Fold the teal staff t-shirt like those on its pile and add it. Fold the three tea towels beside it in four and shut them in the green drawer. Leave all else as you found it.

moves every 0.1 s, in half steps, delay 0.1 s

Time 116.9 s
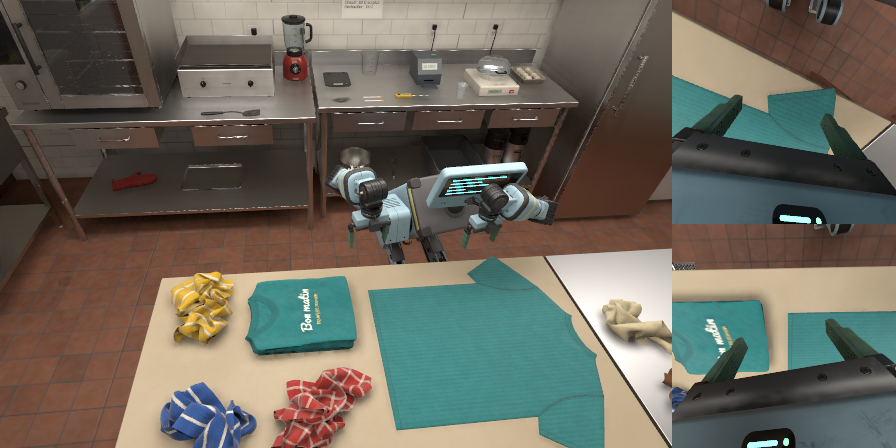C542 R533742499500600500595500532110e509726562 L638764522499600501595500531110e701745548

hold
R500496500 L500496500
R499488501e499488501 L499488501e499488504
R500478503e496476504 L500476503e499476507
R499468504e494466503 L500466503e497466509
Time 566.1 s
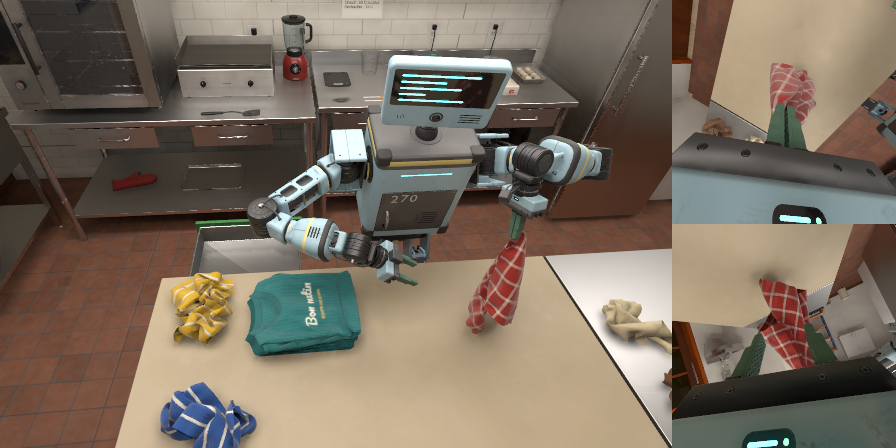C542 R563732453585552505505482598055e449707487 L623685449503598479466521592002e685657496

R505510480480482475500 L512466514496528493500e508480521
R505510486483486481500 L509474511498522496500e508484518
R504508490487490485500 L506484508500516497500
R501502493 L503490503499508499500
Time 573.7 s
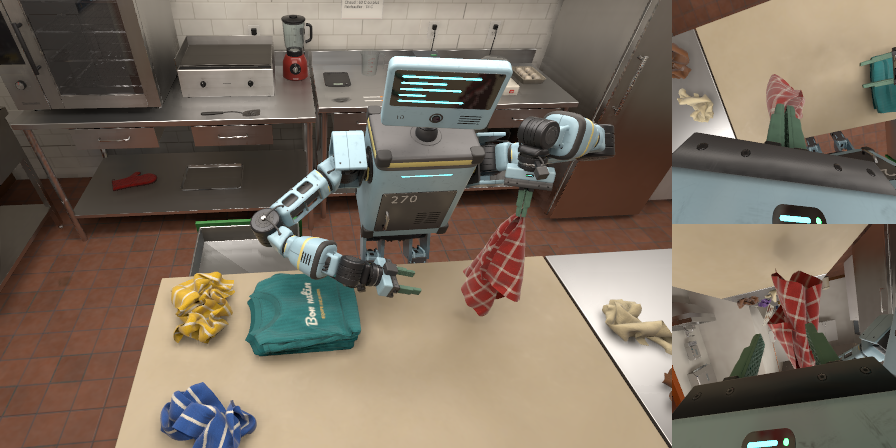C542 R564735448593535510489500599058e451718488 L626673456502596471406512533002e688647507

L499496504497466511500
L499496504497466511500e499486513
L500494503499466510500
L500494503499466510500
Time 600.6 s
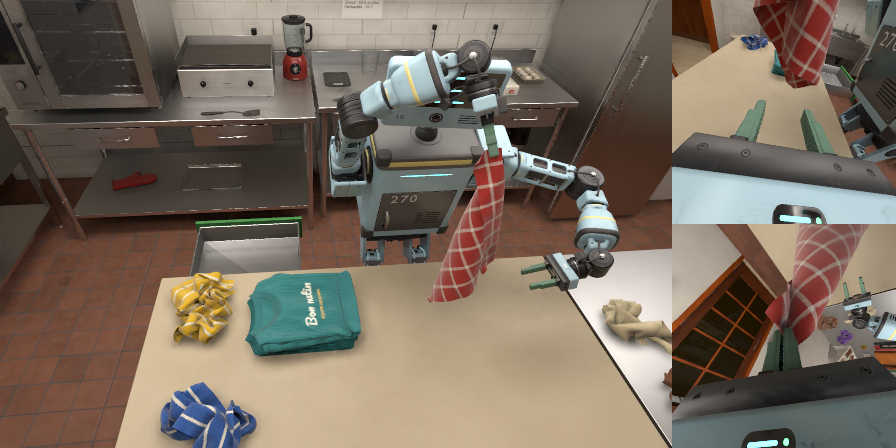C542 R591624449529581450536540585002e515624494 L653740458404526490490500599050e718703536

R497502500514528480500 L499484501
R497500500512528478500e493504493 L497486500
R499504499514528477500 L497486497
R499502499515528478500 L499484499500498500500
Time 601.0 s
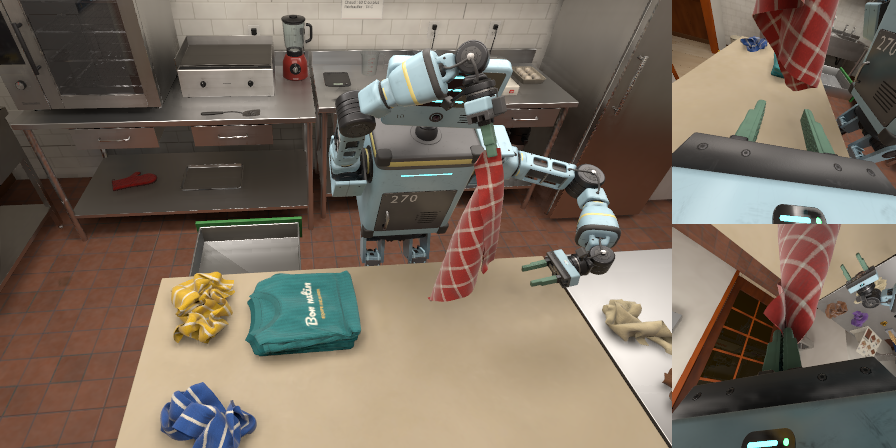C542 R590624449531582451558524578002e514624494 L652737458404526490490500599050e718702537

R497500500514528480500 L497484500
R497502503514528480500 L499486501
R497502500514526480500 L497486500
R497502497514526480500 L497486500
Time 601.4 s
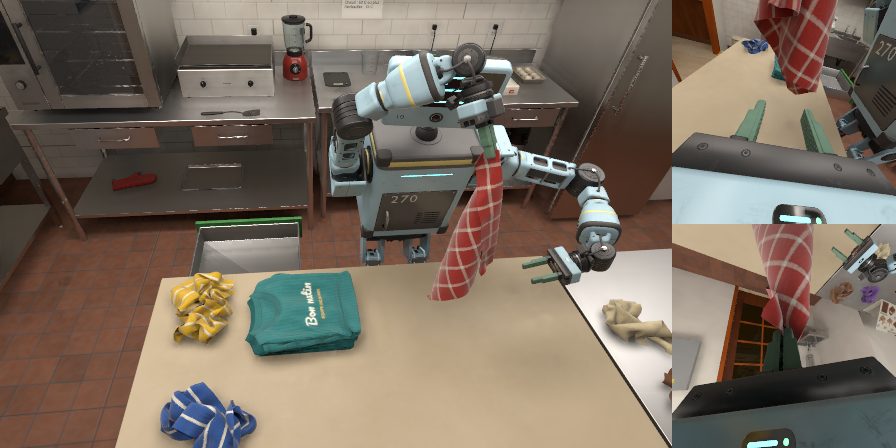C542 R590624449534582453576505564002e512624493 L652733458404526489489500599050e718701537

R499502499514528477500e492512482 L497486500
R497500500514528477500 L497486500
R497502500515528478500 L497486500
R497500500514528480500 L497484500
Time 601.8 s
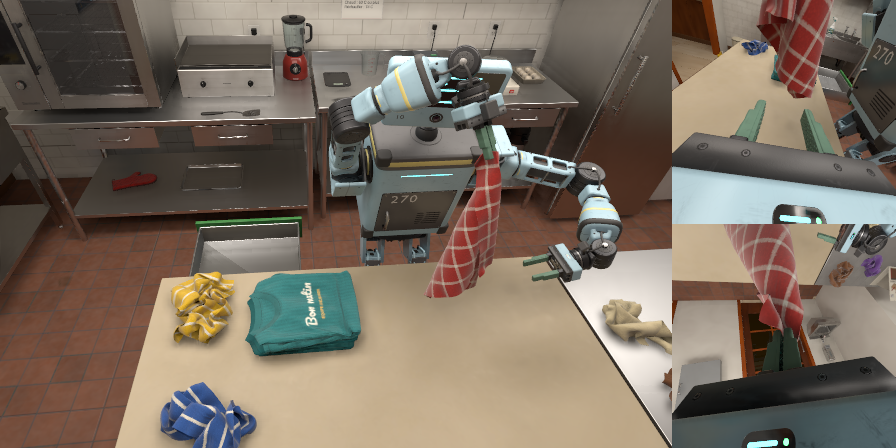C542 R589625449537581454587486546002e510626490 L651730458404526489489500599050e718700538

R499500499515528481500 L499486501
R500500500516528480500 L497486500
R499502501518526481500 L497486500
R497504500521526481500 L497486500
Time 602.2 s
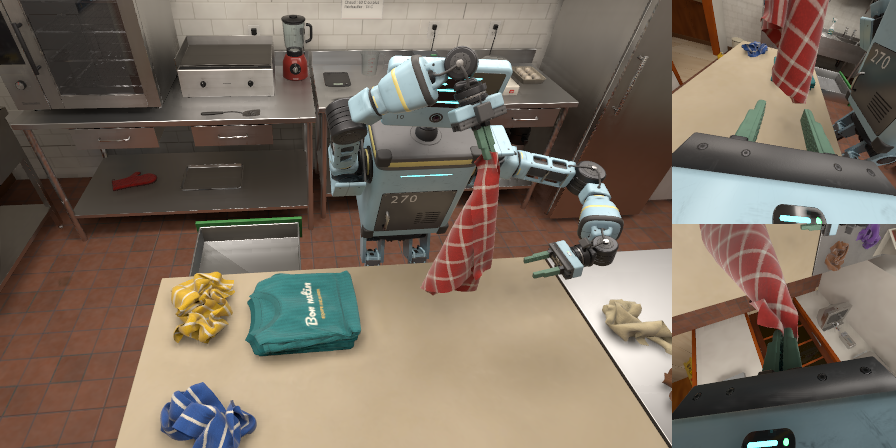C542 R589625449540580455592468524002e508626490 L651727458404526489489500599050e719700538

R497502500522526482500 L497486500500500503500
R497502500521526484500 L496486502
R497502500519526483500 L496486502
R497500500521526481500 L496484502
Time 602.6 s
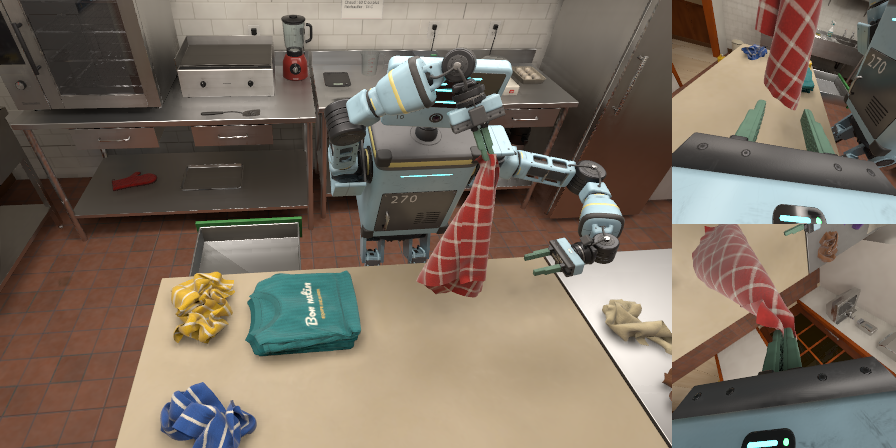C542 R588626449542582460589454500002e507627490 L650724458404525489489500599050e719699539

R497500500521526481500 L496484502
R497502500521526481500e489498503 L497486500500500503500
R499502501519526483500 L496486502e500490500
R499500501519526483500e491506492 L496486502
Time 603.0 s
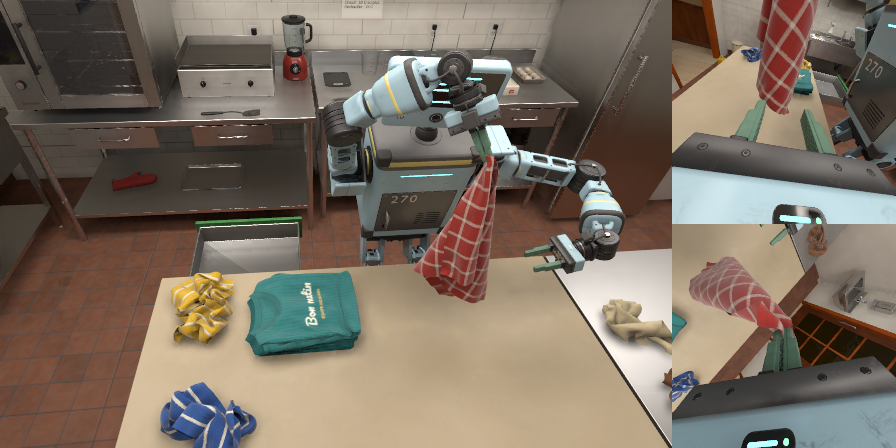C542 R588626449546581464579444474002e505627489 L649720458404524489489500599050e719699539

R499500501521524481500 L496484502
R498504496522524482500 L496490502
R499500499522526482500 L496486502499500501500
R499500501521526481500 L494486503
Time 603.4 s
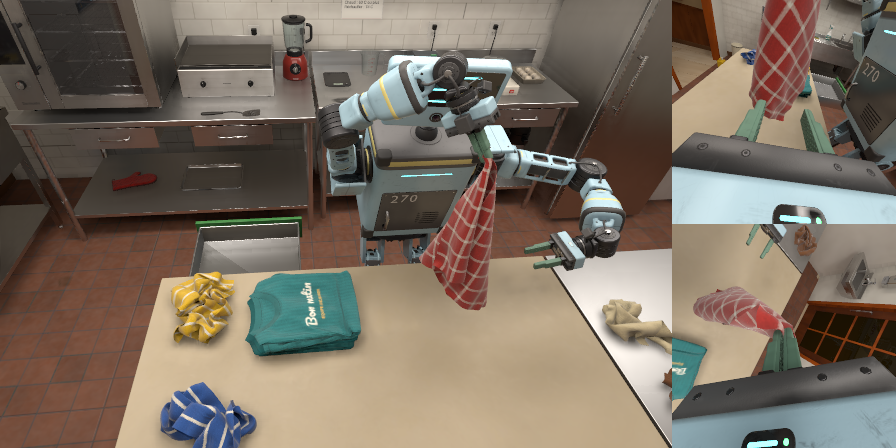C542 R587626449550580468564440451002e503629488 L648717459403524489489500599050e719697539

R497500500519526483500 L494484503500500503500
R496500499519526483500 L496484502
R499502499521526481500 L496486502
R499500499521526481500 L496486502
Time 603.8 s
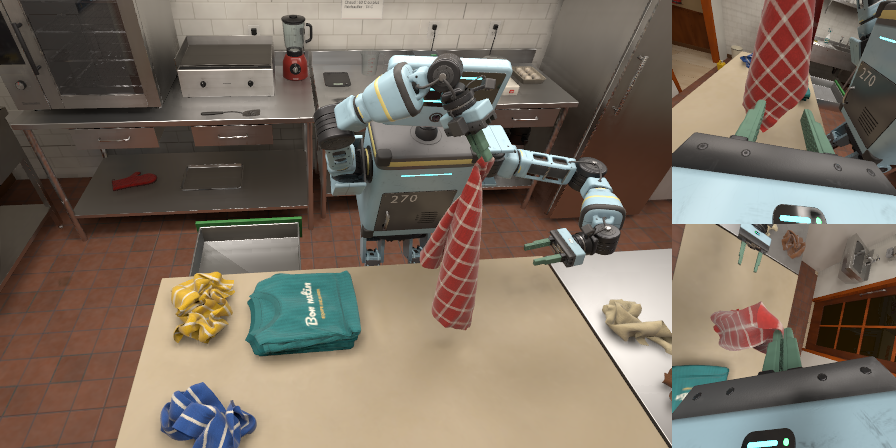C542 R587626449555578470544443431002e500629488 L647714459403522489489500599050e719697540

R499498499521526484500 L494486503
R497498500521524484500 L494488503500500503500
R497500500517520485500 L496490502
R499500499511514488500 L499492501
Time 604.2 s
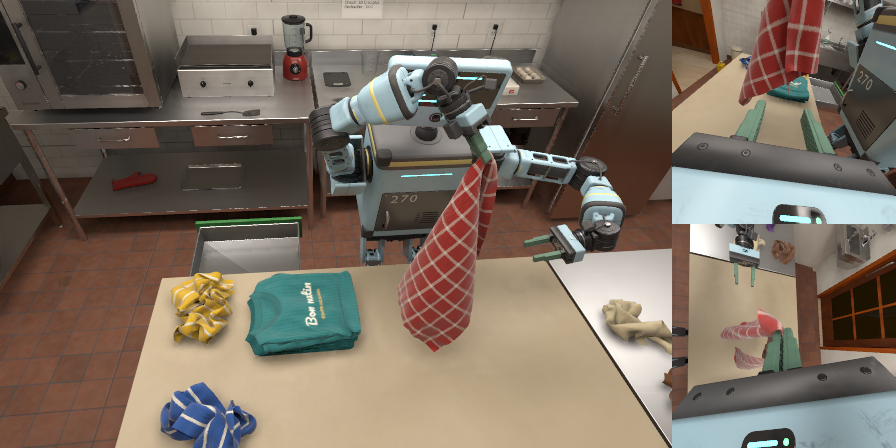C542 R586626449559575471521451416002e497630487 L646711460403521489489500599050e719696540

R500500500506508494500 L499496501
hold
L500500500
hold
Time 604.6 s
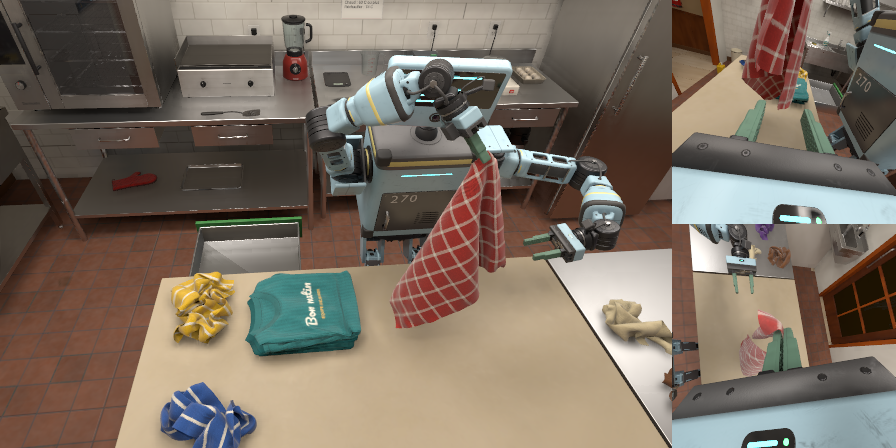C542 R586626449561574471512455412002e495630487 L645710460403521489489500599050e719696540

hold
hold
hold
hold
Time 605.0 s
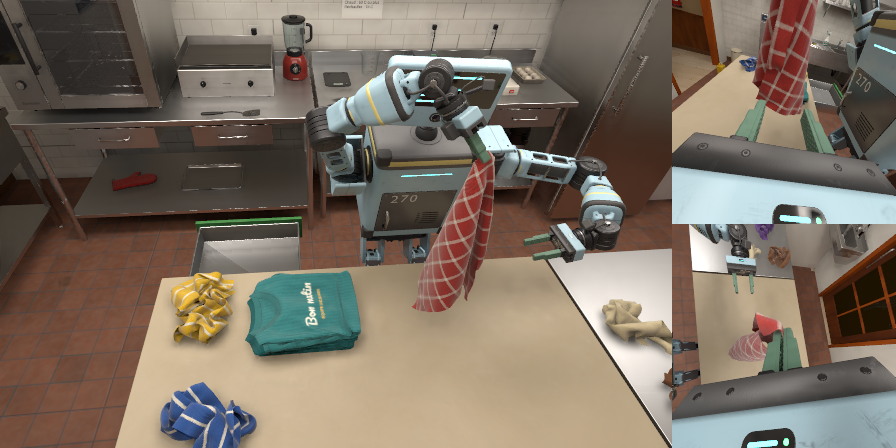C542 R586626449561574471512455412002e495630487 L645710460403521489489500599050e719696540

hold
hold
hold
hold
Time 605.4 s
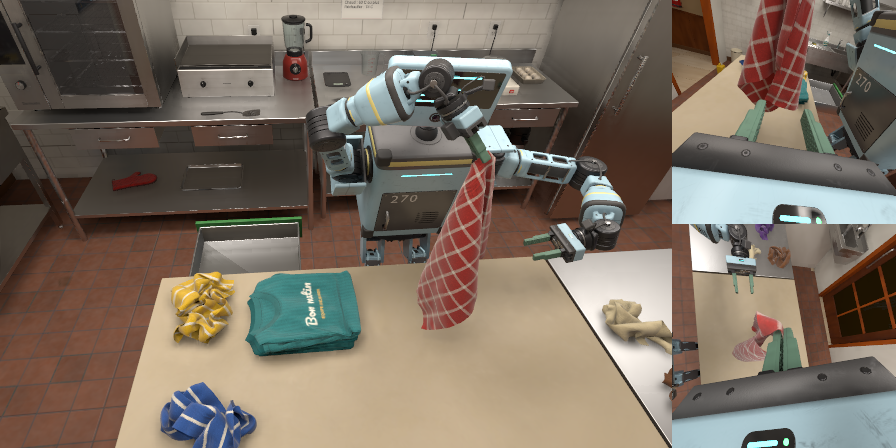C542 R586626449561574471513455412002e495630487 L645710460403521489489500599050e719696540

hold
hold
hold
hold
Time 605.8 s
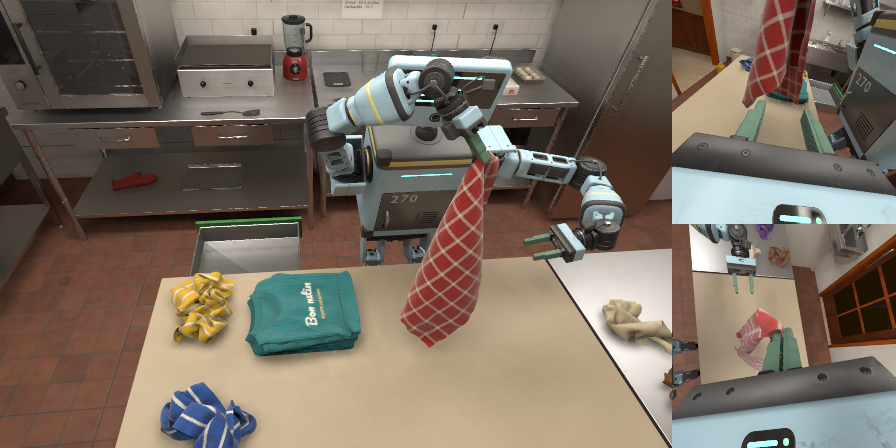C542 R586626449561574471513455412002e495630487 L645710460403521489489500599050e719696540

hold
hold
hold
hold
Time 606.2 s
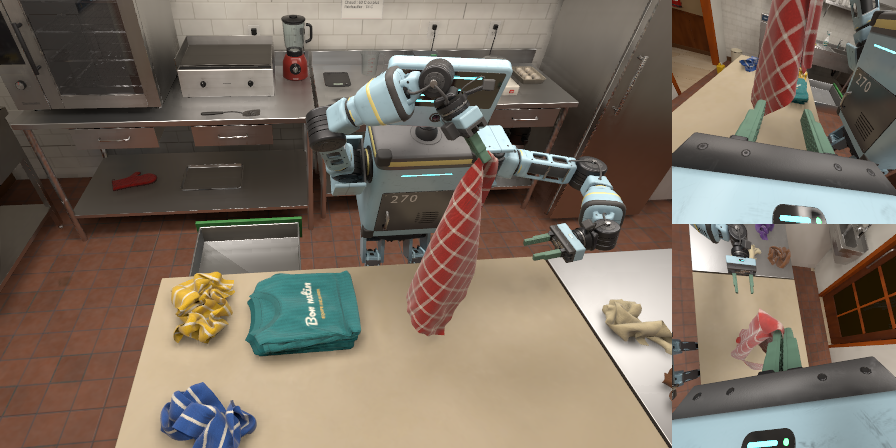C542 R586626449561574471513455412002e495630487 L645710460403521489489500599050e719696540

hold
hold
hold
hold
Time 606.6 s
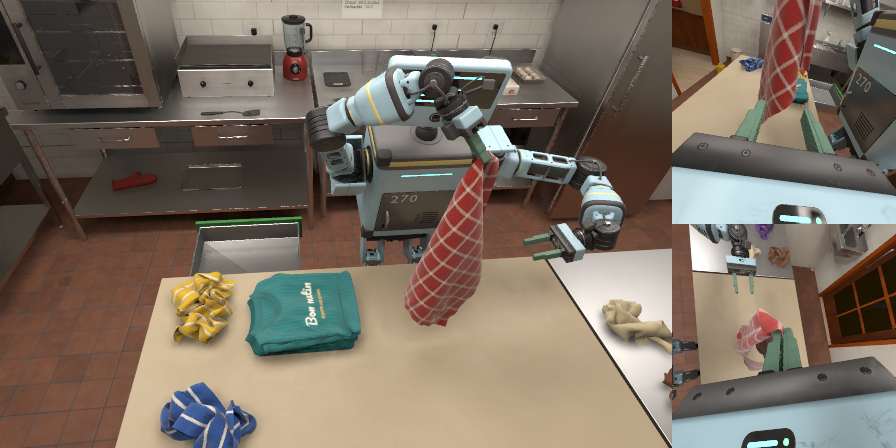C542 R586626449561574471513455412002e495630487 L645710460403521489489500599050e719696540

hold
hold
hold
hold
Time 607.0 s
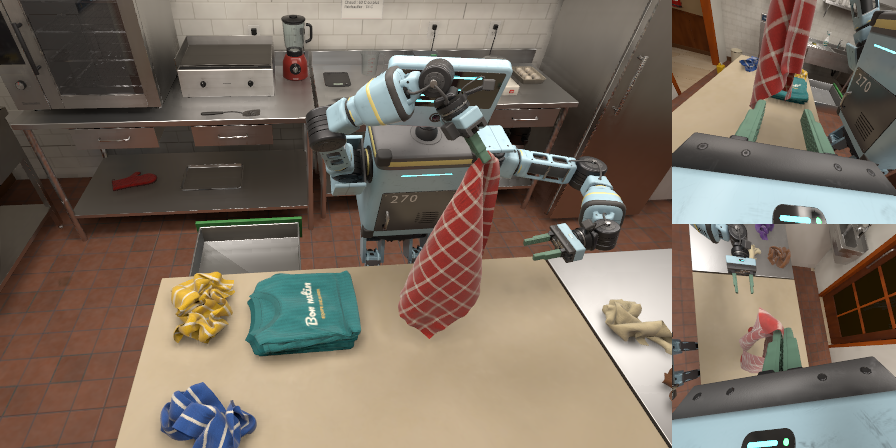C542 R586626449561574471513455412002e495630487 L645710460403521489489500599050e719696540

hold
hold
hold
hold
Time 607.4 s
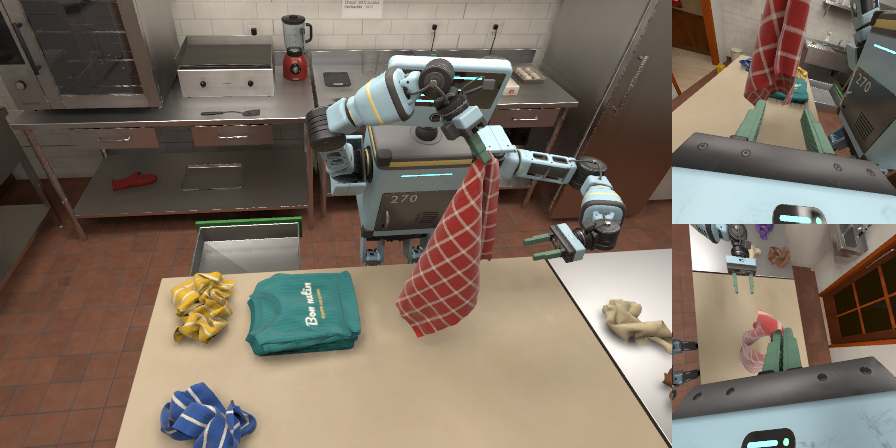C542 R586626449561574471513455412002e495630487 L645710460403521489489500599050e719696540

hold
hold
hold
hold
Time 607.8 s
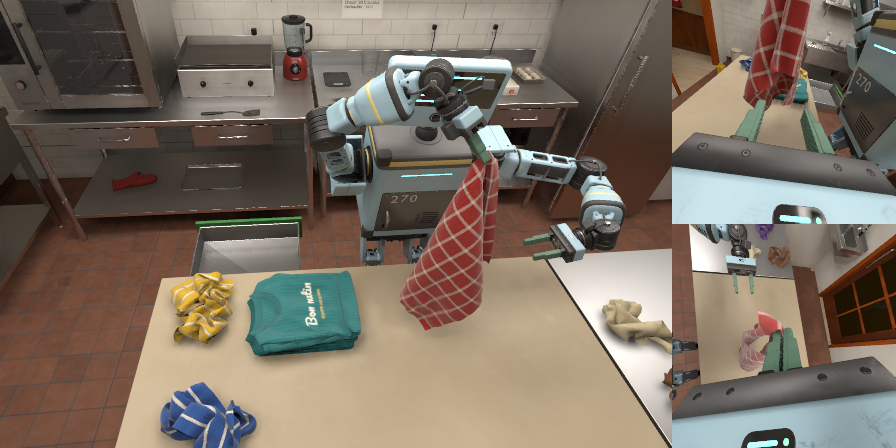C542 R586626449561574471513455412002e495630487 L645710460403521489489500599050e719696540

hold
hold
hold
hold
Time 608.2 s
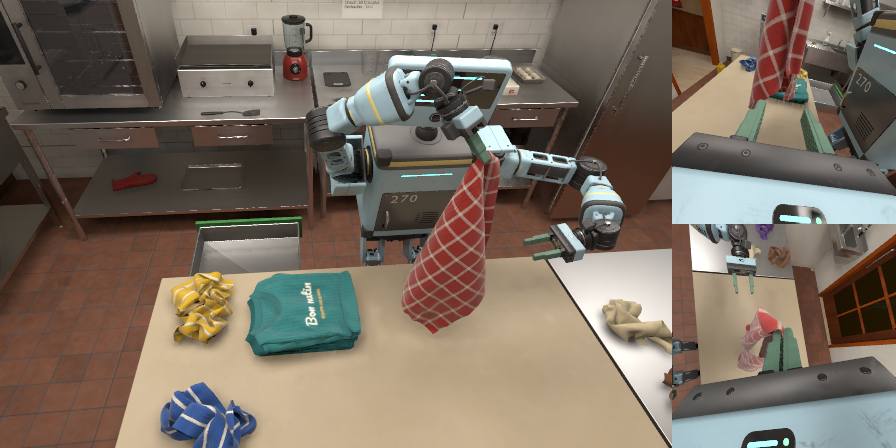C542 R586626449561574471513455412002e495630487 L645710460403521489489500599050e719696540

hold
hold
hold
hold
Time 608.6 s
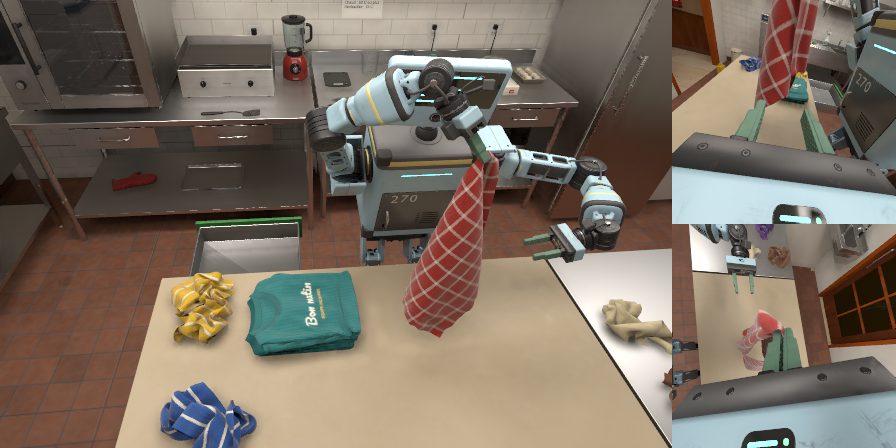C542 R586626449561574471513455412002e495630487 L645710460403521489489500599050e719696540

hold
hold
hold
hold
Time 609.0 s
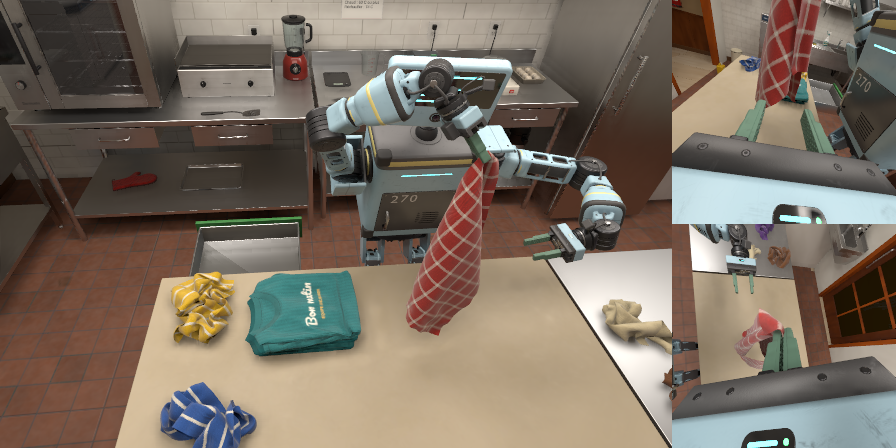C542 R586626449561574471513455412002e495630487 L645710460403521489489500599050e719696540

hold
hold
hold
hold
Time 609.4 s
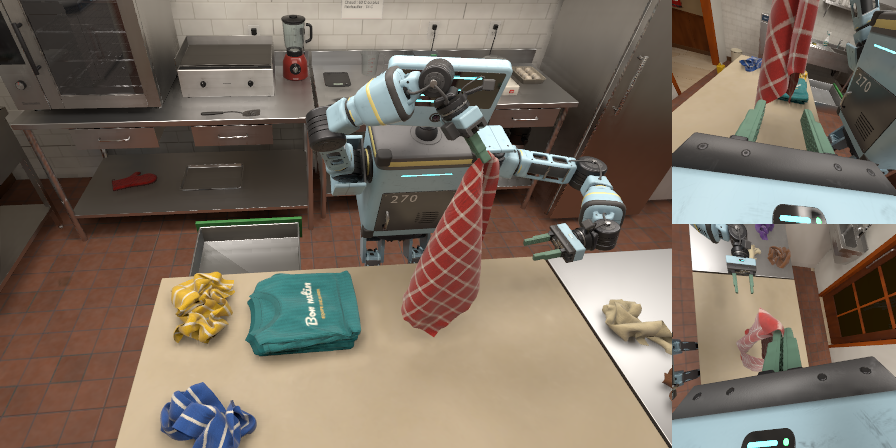C542 R586626449561574471513455412002e495630487 L645710460403521489489500599050e719696540

hold
hold
hold
hold
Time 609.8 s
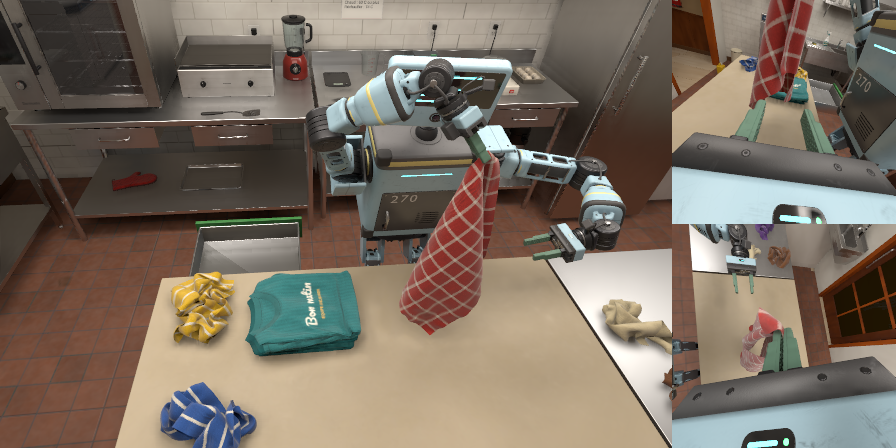C542 R586626449561574471513455412002e495630487 L645710460403521489489500599050e719696540

hold
hold
hold
hold
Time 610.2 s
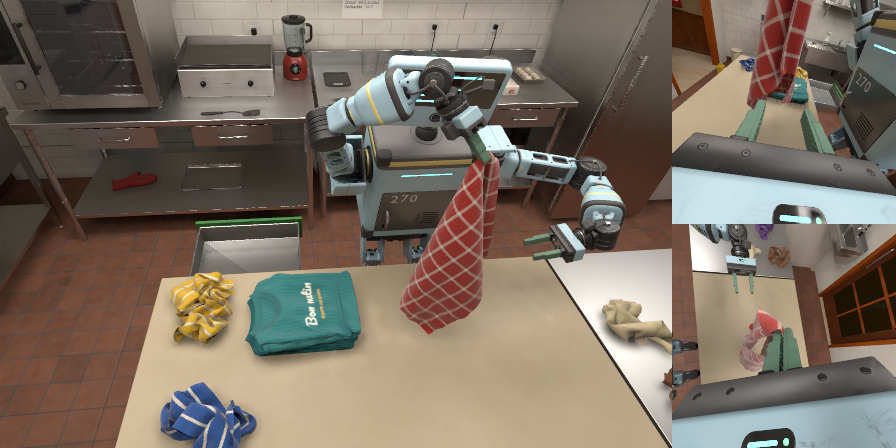C542 R586626449561574471513455412002e495630487 L645710460403521489489500599050e719696540

hold
hold
hold
hold
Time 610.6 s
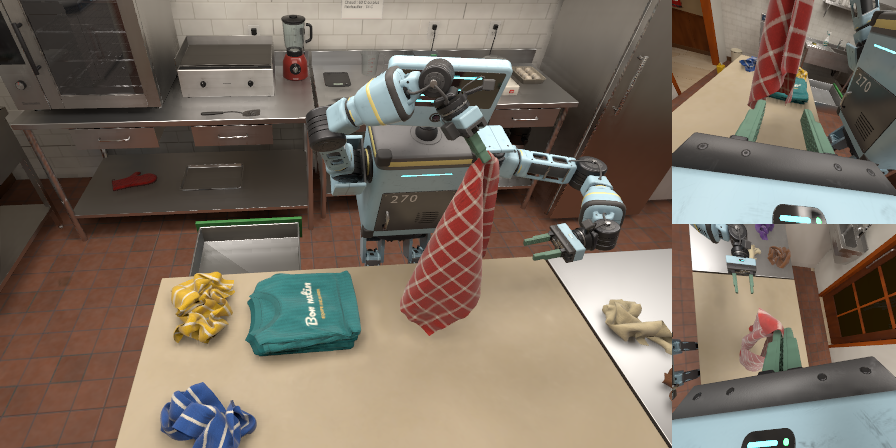C542 R586626449561574471513455412002e495630487 L645710460403521489489500599050e719696540

hold
hold
hold
hold
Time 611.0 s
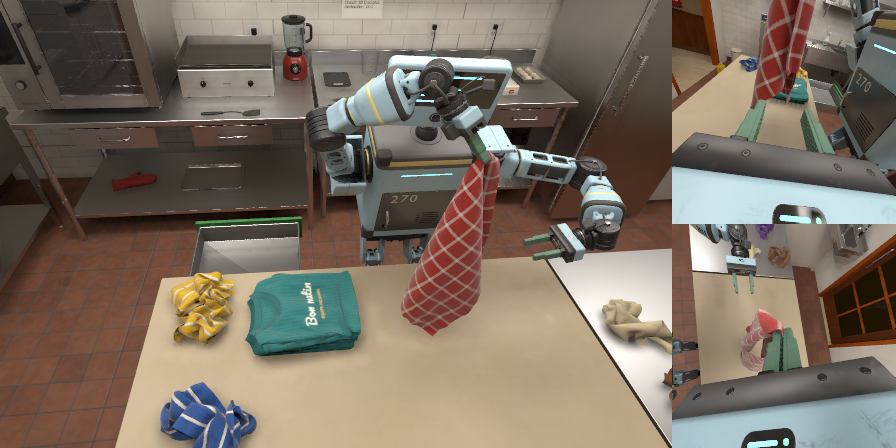C542 R586626449561574471513455412002e495630487 L645710460403521489489500599050e719696540

hold
hold
hold
hold
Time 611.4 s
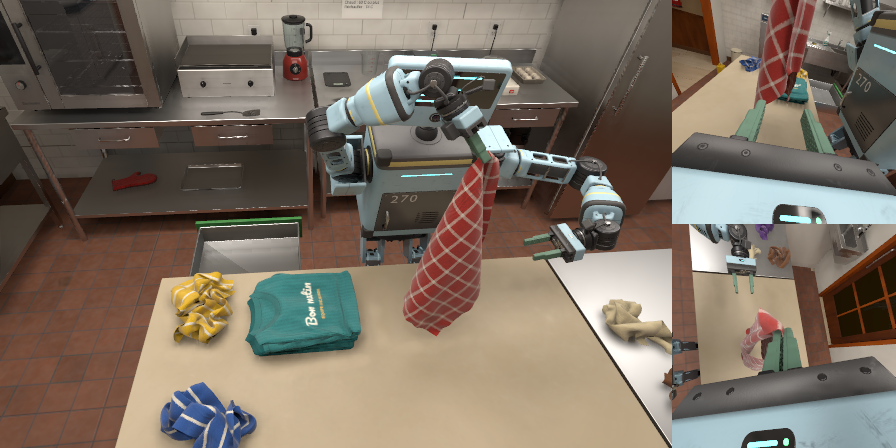C542 R586626449561574471513455412002e495630487 L645710460403521489489500599050e719696540

hold
hold
hold
hold
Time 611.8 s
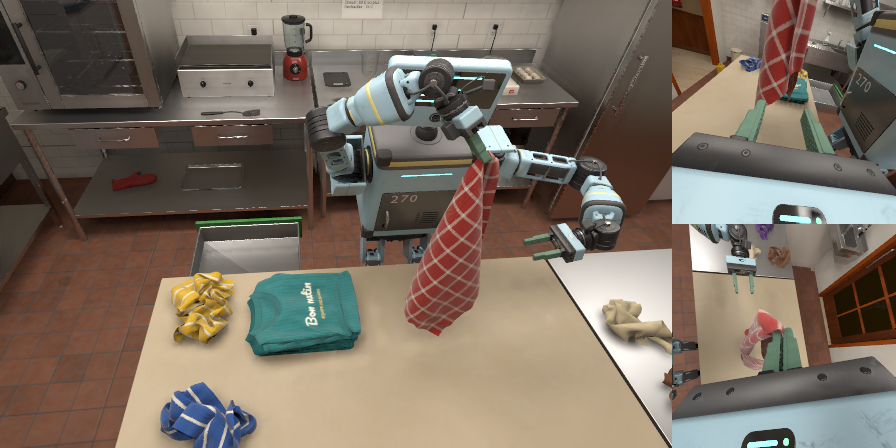C542 R586626449561574471513455412002e495630487 L645710460403521489489500599050e719696540

hold
hold
hold
hold
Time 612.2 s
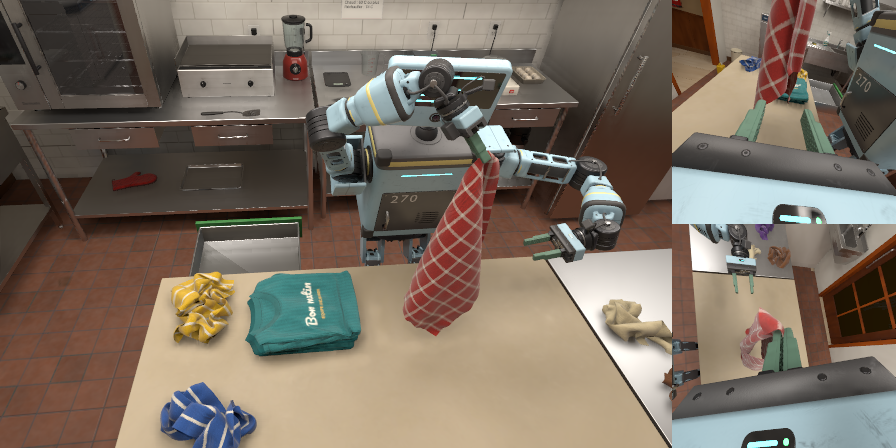C542 R586626449561574471513455412002e495630487 L645710460403521489489500599050e719696540

hold
hold
hold
hold
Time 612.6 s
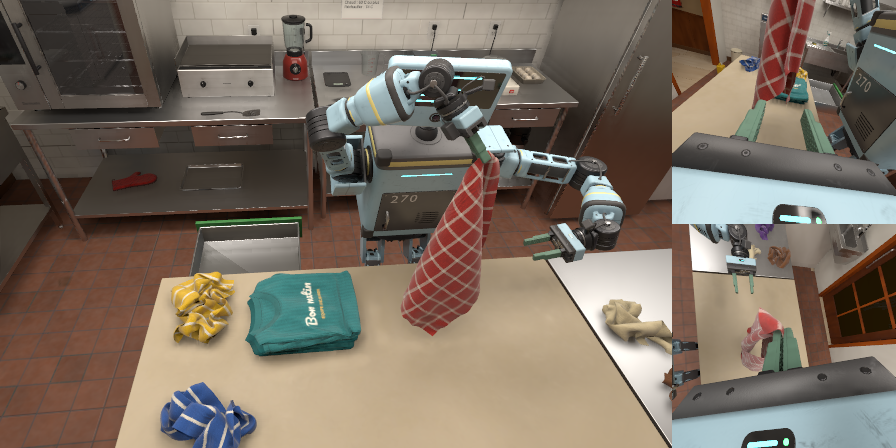C542 R586626449561574471513455412002e495630487 L645710460403521489489500599050e719696540

hold
hold
hold
hold
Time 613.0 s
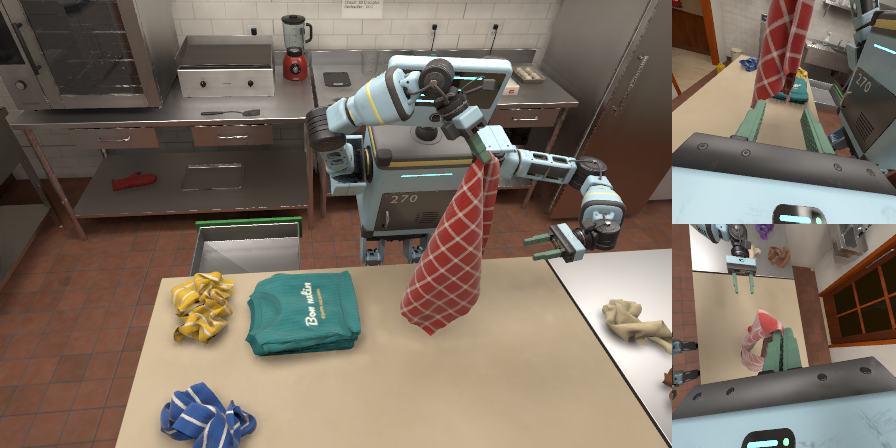C542 R586626449561574471513455412002e495630487 L645710460403521489489500599050e719696540

hold
hold
hold
hold
hold
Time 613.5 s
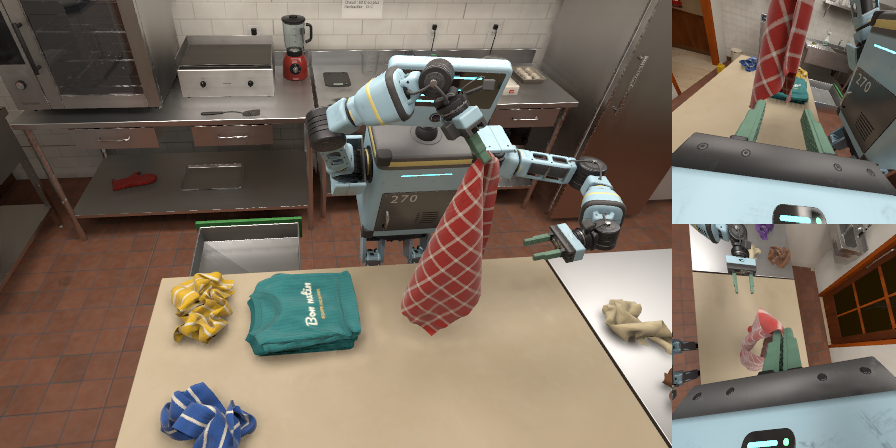C542 R586626449561574471513455412002e495630487 L645710460403521489489500599050e719696540

hold
hold
hold
hold
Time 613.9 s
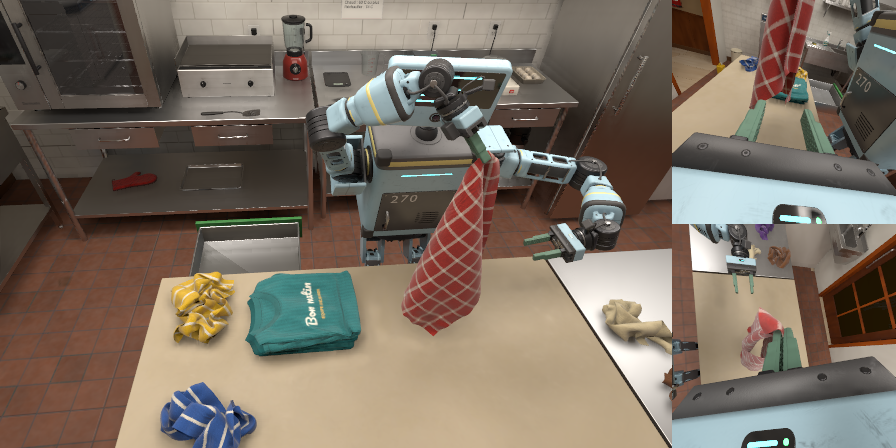C542 R586626449561574471513455412002e495630487 L645710460403521489489500599050e719696540

hold
hold
hold
hold
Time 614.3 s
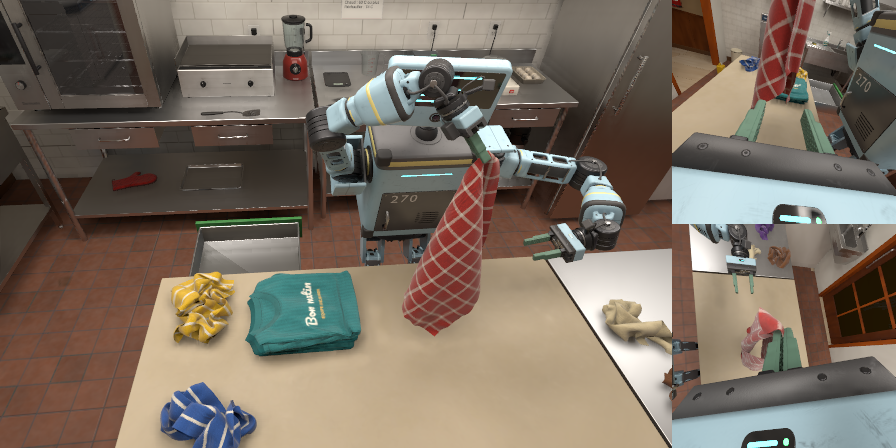C542 R586626449561574471513455412002e495630487 L645710460403521489489500599050e719696540

hold
hold
hold
hold
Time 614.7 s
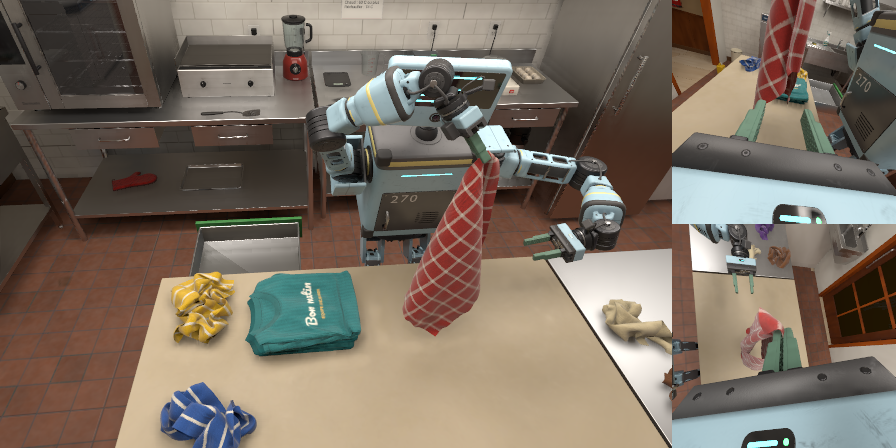C542 R586626449561574471513455412002e495630487 L645710460403521489489500599050e719696540

hold
hold
hold
hold
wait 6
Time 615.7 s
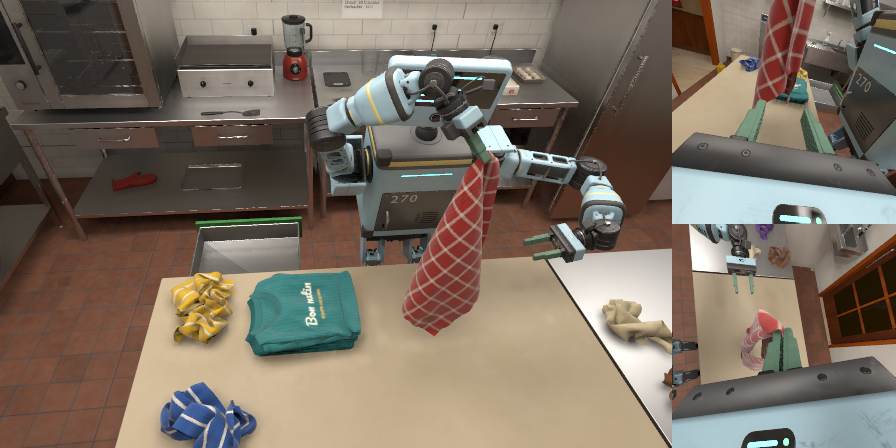C542 R586626449561574471513455412002e495630487 L645710460403521489489500599050e719696540

hold
hold
hold
hold
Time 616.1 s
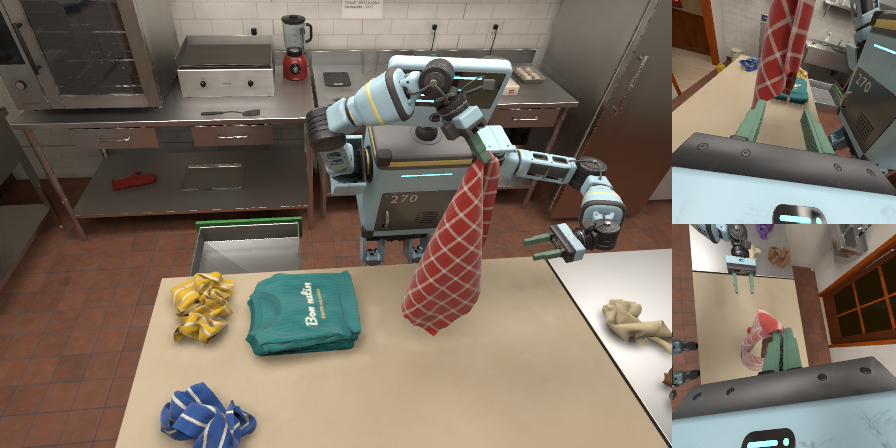C542 R586626449561574471513455412002e495630487 L645710460403521489489500599050e719696540

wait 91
L490498499
L479494499500500500497
L466490498499500501500
L457488495499500501496
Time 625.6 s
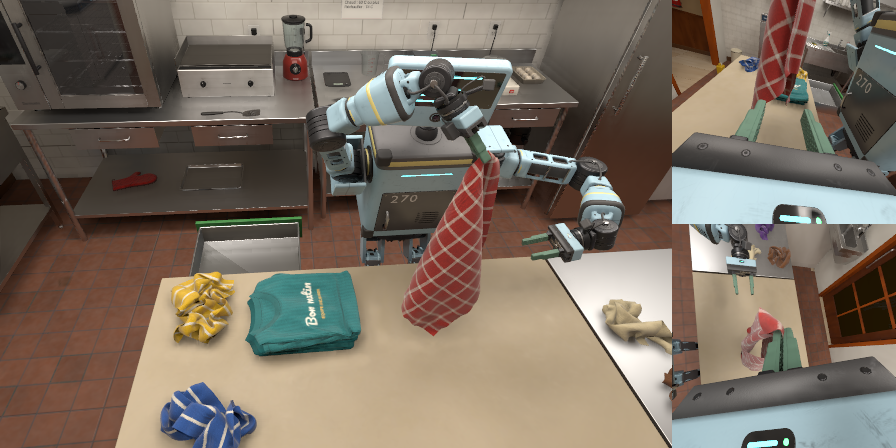C542 R586626449561574471513455412002e495630487 L643709460403521489489500599049e719696539

L452490496
L452492496500500503500
L452494496
L453494494499500501496
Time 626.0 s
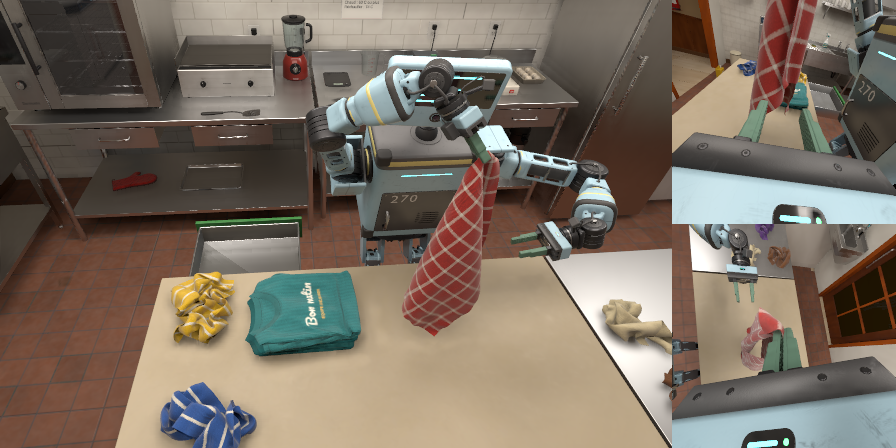C542 R586626449561574471513455412002e495630487 L633707459402519489489500599045e718697535

L452496496499500501500e494496475
L452498496
L452498496500500503500
L453500494500500503497
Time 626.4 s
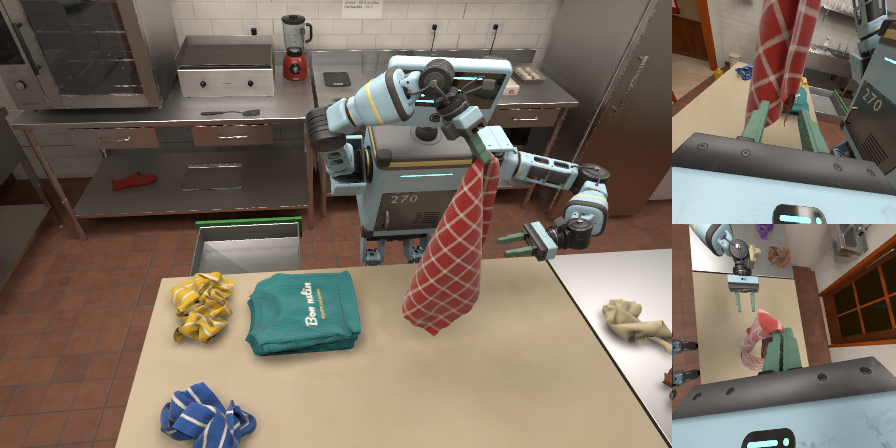C542 R586626448561574471513455412002e495631487 L622706458402518489489500599041e716696529

L452504496
L452506496
L453508494
L455510495
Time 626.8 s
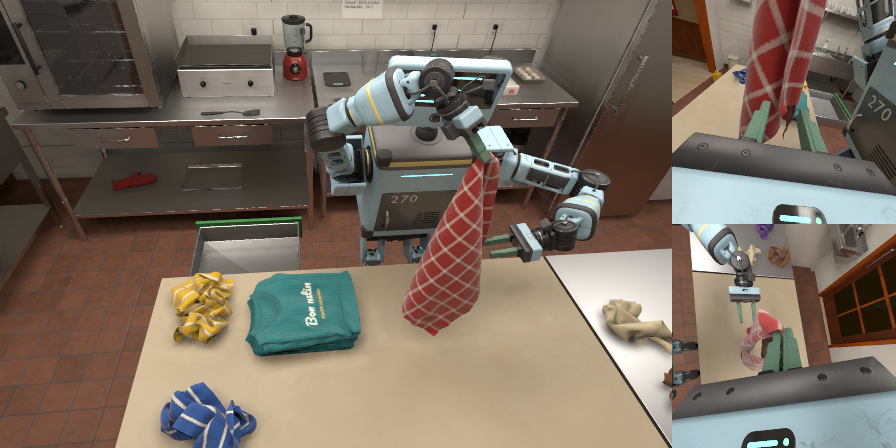C542 R586626449561574471513454412002e495631487 L612707457402517490489500599038e714698522

L465508497
L476506496500500500497
L487504499
hold
